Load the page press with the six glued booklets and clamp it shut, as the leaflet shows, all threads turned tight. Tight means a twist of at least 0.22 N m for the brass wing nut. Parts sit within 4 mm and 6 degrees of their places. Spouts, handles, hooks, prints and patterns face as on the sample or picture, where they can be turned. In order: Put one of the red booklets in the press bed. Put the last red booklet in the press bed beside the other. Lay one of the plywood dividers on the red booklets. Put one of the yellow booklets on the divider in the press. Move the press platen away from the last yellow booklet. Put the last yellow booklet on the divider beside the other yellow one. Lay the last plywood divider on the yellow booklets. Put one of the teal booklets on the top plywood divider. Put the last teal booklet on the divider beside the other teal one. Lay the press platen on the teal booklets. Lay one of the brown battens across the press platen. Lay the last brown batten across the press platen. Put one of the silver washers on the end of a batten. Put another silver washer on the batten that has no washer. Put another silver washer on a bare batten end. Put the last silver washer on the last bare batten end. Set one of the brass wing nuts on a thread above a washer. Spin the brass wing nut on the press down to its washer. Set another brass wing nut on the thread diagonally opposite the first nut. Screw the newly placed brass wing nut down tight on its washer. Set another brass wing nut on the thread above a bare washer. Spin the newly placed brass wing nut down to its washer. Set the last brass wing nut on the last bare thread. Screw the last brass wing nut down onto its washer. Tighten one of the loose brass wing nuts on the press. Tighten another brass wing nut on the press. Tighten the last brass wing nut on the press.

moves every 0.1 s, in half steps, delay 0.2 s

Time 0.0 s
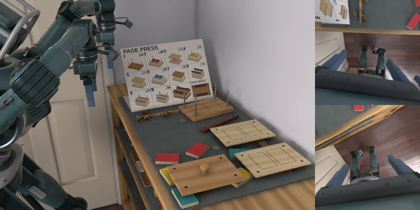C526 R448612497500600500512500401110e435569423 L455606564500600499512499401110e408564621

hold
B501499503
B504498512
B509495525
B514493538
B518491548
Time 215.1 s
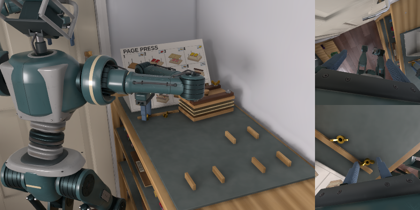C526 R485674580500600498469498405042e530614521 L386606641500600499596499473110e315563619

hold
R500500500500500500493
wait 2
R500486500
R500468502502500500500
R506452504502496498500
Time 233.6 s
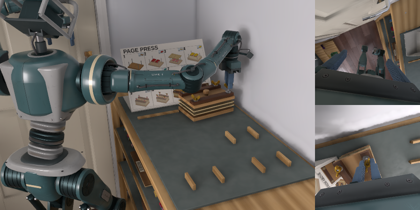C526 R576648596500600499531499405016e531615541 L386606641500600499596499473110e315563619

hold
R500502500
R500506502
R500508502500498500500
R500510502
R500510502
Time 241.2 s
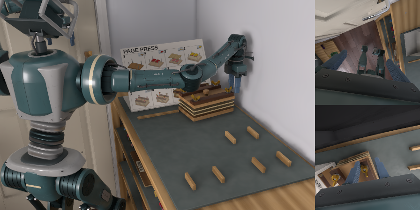C526 R583652594500600499532499405041e530615544 L386606641500600499596499473110e315563619

R478500466
R466500476
R458500486
R456500500
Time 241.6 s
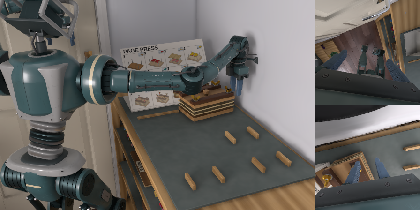C526 R580652586500600499532498405040e531615533 L386606641500600499596499473110e315563619

R462498514
R476500528
R488498532
R494484522e502496520
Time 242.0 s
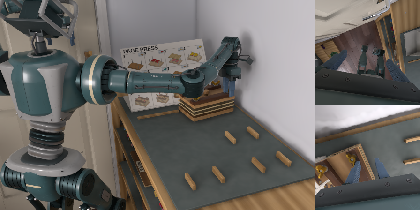C526 R573652588500600498531498405040e531615529 L386606641500600499596500473110e315563619

R496470510
R500466500
R504474502500494500490
R518488520500458500500
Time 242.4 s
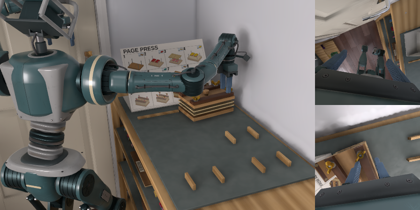C526 R572647591500600498532498405040e531614533 L386606641500600499596499473110e315563618

R528500538500420500500
R520504530498402500500
R508502510498398500500
R502500498500398500500
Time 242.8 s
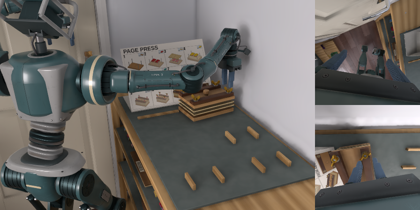C526 R576646597500600498573499432030e531614542 L386606641500600499596500473110e315563618

R500500500502398500500
R500500500500398500500
R500500500500398500500
R500500500500398500500
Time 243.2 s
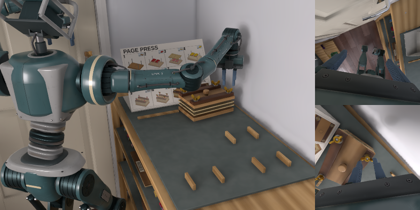C526 R576646596500600499600500491030e531614542 L386606641500600499596499473110e315563618

R500500500500404500500e500494494
R500500500500440500500
hold
R500500500500498500500
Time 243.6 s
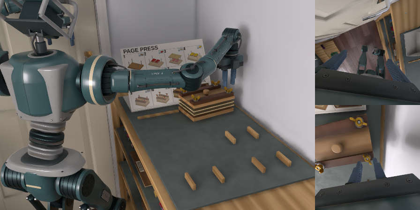C526 R576646597500600499581501558030e531613542 L386606641500600499596499473110e315563619

hold
R500502500
R500508500
R500516500
R500524500
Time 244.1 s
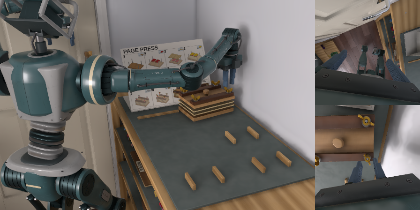C526 R576646596500600499579501561030e531613541 L386606641500600499596499473110e315563619

R500528500
R500524500
R500516500
hold
